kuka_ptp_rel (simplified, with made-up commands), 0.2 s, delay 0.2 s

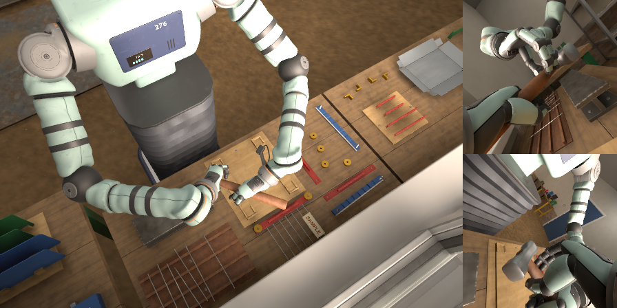R joints 52 26 -39 86 124 -101 -49, 432 -3 172, 4 25 -97, -63 76 17, 25, tips 13 20 104, 18 58 105, 3 58 105. L joints 45 33 -47 80 119 -53 -47, 492 15 117, 1 -44 -90, -16 89 -44, 0, tips 29 -55 86, 17 -35 54, 4 -34 54. Torso joints 261. Base. Camera 708 -135 1001, -37 22 -90, 52 85 0

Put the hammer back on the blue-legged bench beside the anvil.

R: GRIP(14.6)
R: SET_thumb({thumb_x 0.5, thumb_y 2.5, thumb_z -1.7})
R: SET_index({index_x 0.0, index_y -1.6, index_z -0.3})
R: SET_middle({middle_x 0.0, middle_y 0.1, middle_z -0.5})
